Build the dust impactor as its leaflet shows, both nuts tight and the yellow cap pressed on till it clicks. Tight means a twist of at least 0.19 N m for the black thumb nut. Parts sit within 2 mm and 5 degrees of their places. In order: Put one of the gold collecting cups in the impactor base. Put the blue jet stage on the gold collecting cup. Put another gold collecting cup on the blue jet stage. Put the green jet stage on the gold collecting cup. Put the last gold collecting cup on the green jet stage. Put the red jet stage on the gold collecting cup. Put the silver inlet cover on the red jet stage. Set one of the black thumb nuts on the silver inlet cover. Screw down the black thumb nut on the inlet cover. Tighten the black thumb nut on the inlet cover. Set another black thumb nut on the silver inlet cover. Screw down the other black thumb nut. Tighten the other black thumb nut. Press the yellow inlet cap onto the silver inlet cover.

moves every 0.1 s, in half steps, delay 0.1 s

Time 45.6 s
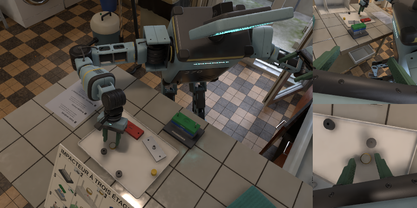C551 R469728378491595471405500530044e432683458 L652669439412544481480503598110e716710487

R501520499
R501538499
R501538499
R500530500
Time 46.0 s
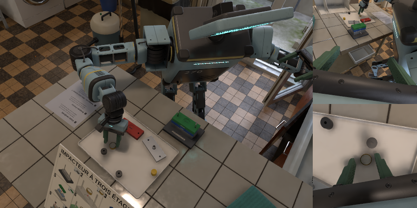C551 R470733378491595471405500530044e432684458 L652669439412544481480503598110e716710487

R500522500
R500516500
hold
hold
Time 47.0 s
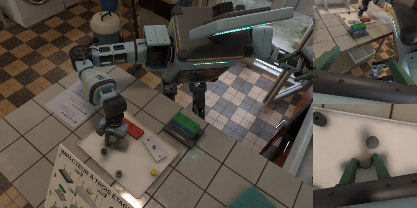C551 R470738378491595471405500530029e432684458 L652669439412544481480503598110e716710487

hold
hold
R500496500500500500493
R500476500500500500504
R504452502
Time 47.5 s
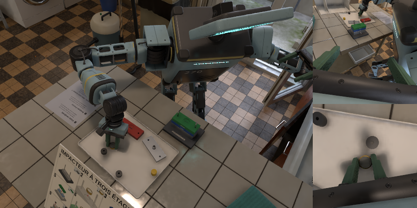C551 R470736378491595471405500530028e432684458 L652669439412544481480503598110e716710487

R521434508500496500500
R543430512500492500500
R568444519500490500500
R587460524500490500500
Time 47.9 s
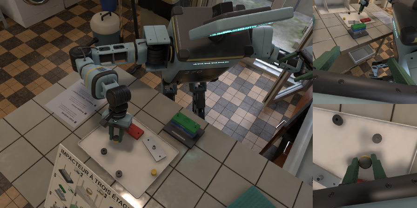C551 R479722380492595470403500526029e433683454 L652669439412544481480503598110e716710487

R594466526500490500500e518486449 Le501500501
R594466526501490501500e523480442
R592466527500492500500e529478436
R594468526501492499500e534478434
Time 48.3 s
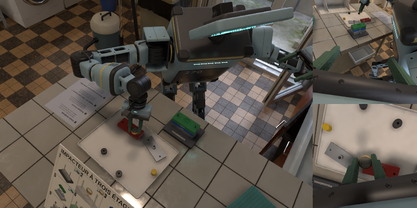C551 R499714386494595469402500519029e438679442 L652669439412544481480503598110e716710488

R594468526501490499500e542474430
R594468526500490500500e552470426
R594468526500490500500e559464428
R595470527500490500500
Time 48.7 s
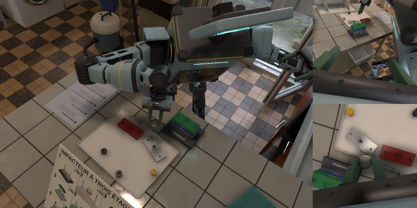C551 R519707392496595469401500512029e448673426 L652669439412544481480503598110e716710487

R596476529500490500500
R598484528501490499500
R598492525501492499500
R592502524500492500500e583474446
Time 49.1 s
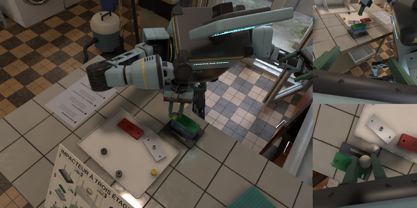C551 R540704398498595469400500505029e466666412 L652669439412544481480503598110e716710487

R566526519500494500500e558492463
R536548510e528514477
R514548504501498499500
R503532500
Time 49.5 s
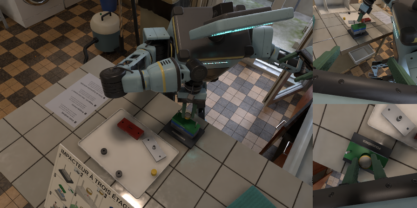C551 R550711401499595469400500502029e475667406 L652669439412544481480503598110e716710488

R500514500
hold
hold
hold
R499512499
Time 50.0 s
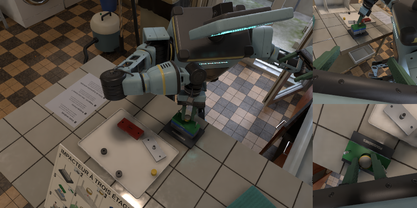C551 R550713401499595469400500502029e475668406 L652669439412544481480503598110e716710488

R499524499
R500524500
R500516500
R500510500
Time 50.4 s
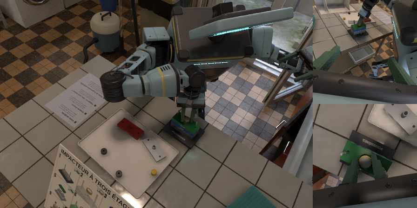C551 R550717400499595469400500502029e475670405 L652669439412544481480503598110e716710488

R500508500
hold
R500502500
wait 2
R500502500500500500511
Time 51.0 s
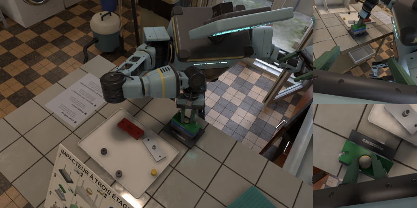C551 R550718401499595469400500502028e474671405 L652669439412544481480503598110e716710488

hold
hold
hold
R500486500
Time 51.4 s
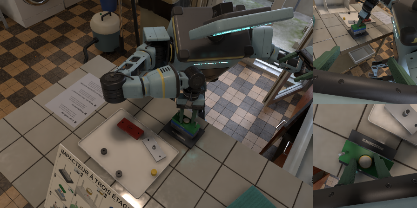C551 R550718401499595469400500502039e474671405 L652669439412544481480503598110e716710488

R500456500
R484438501503490500524
R457440501508474500500
R429462502513464502500
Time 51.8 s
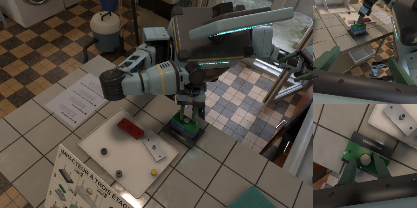C551 R548709401501596471400500496048e469667409 L653669439412544481480503598110e716710488

R405488502513460502500e399520576
R395512503514458504500
R395524503512458505500
R399536502514458506500
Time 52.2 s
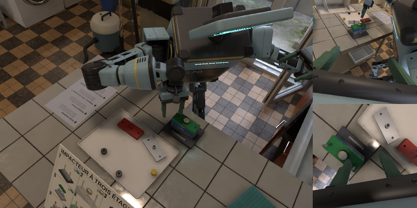C551 R527707401507598482406500467063e448674426 L652669439412544481480503598110e716710487

R401548501512458508500
R404554501512458508500
R405558502511458509500
R409556501509460510500
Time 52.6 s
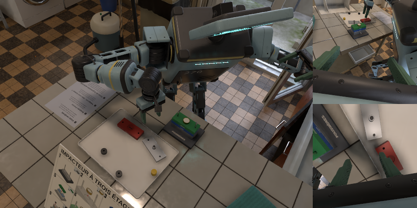C551 R506718401506600493421500439063e436682444 L652669439412544481480503598110e716710488

R419550500508464509500
R435540500507472507500
R457526501503482506500
R479512500501490504500
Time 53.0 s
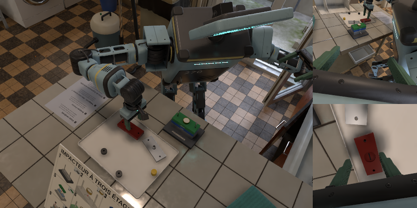C551 R490728401501600500437500422063e433683454 L652669439412544481480503598110e716710487

hold
hold
hold
R500500500
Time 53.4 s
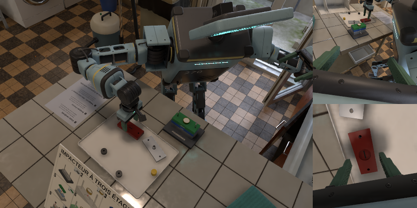C551 R488729401500600500440500420063e433684454 L652669439412544481480503598110e716710487

R500510500
R500528500
R500538500
R500536500
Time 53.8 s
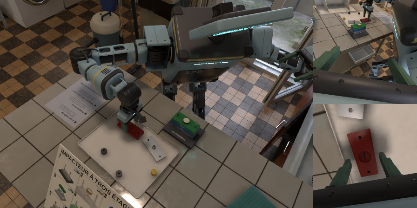C551 R488734401500600500440500420063e433684455 L652669439412544481480503598110e716710488

R501526499
R500518500
R500510500
R500504500
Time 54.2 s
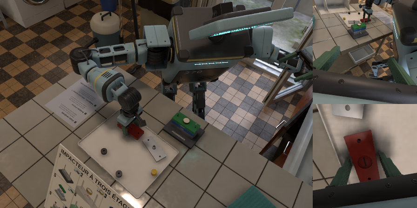C551 R488738401500600500440500420063e433685455 L652669439412544481480503598110e716710487

hold
R500500500501500499474
hold
hold
hold
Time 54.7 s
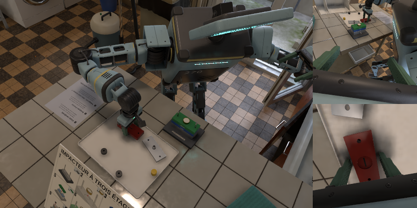C551 R488738401500600500440500420063e433685455 L652669439412544481480503598110e716710487

hold
hold
hold
hold
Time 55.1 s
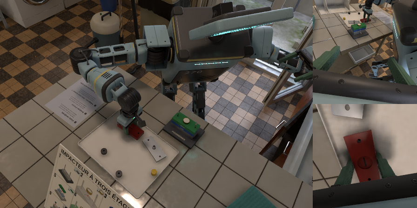C551 R488738401500600500440500420050e433685455 L652669439412544481480503598110e716710487

R500496500
R500474500
R504448499
R523430490
R545424481500502500500e519488440
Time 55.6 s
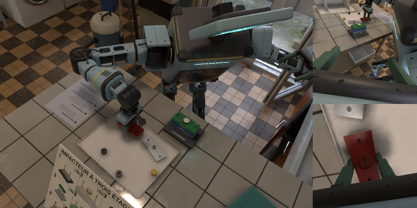C551 R489731401500600500440500420050e433684452 L652669439412544481480503598110e716710487

R571434471e531480415
R587450465
R593458462500502500500
R591458461
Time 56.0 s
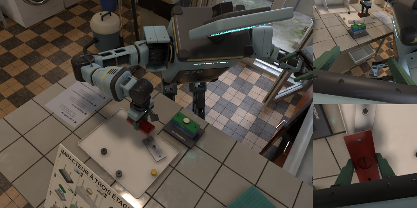C551 R505718394500600500439500421050e443680432 L652669439412544481480503598110e716710488

R591456461
R591456464499502501500
R584460467e571470433
R575464470e565462452
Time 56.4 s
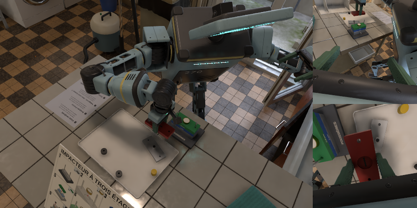C551 R525709386500600500437500422050e459674415 L652669439412544481480503598110e716710488

R551476478e542466472
R529486487e522476488
R512494495
hold
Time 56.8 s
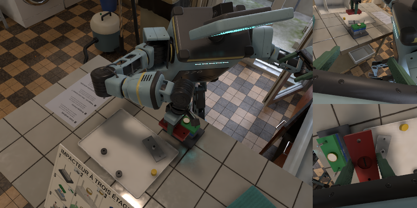C551 R534705382500600500437500422050e466669411 L653669439412544481480503598110e716710487

R500498500
hold
R503498503
R517498522
R535498544500500497500
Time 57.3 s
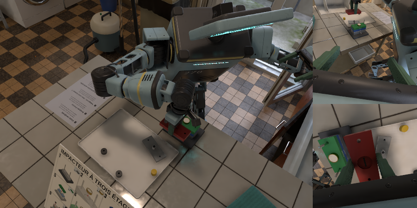C551 R535705383500600500437500422050e466669411 L652669439412544481480503598110e716710487

R548498559
R553500565
R549500561
R541502552
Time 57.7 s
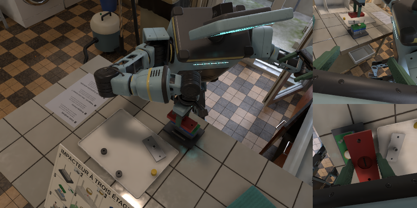C551 R545705396501600499437500422050e472667408 L652669439412544481480503598110e716710487

R527508532
R512514516
R504518504e497502500
R500518500
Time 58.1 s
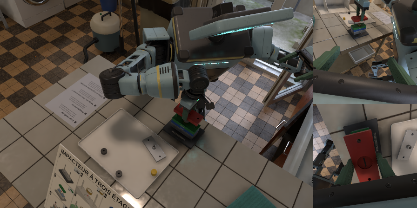C551 R550707402501600500437500422050e474667406 L652669439412544481480503598110e716710487

R499520499
R500522500
R500522500
R500520500
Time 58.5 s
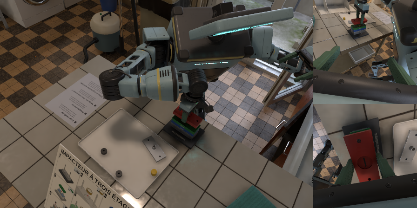C551 R550712402501600500437500422050e474669406 L652669439412544481480503598110e716710487

hold
R500502500
hold
hold
R500510500
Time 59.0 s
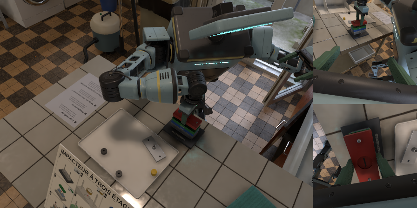C551 R550714402501600500437500422050e473670406 L652669439412544481480503598110e716710487

R500520500
R500520500
R500514500
hold
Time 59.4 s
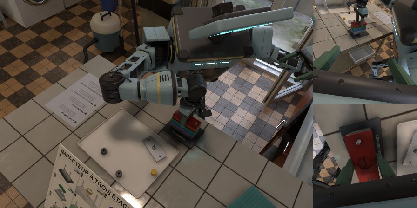C551 R550718402501600500437500422050e473672406 L652669439412544481480503598110e716710487

R500502500
R500502500499500499500
hold
hold
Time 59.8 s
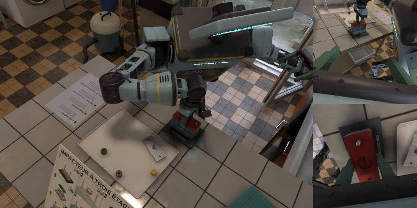C551 R550718402501600500437500422050e473672406 L653669439412544481480503598110e716710488

R500502500500500500511
hold
hold
hold
R500496500
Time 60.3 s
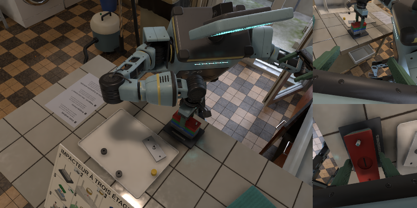C551 R550719402501600500437500422061e473672406 L652669439412544481480503598110e716710487

R500474500
R496450498500502500503
R479440486500508500500
R459450472500514500500
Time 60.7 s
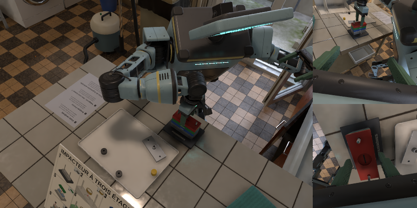C551 R549711401501600500436500423064e472669407 L653669439412544481480503598110e716710487

R437476457500518500500e453494532
R423508448500518500500
R422532447500518500500
R427548450501518501500
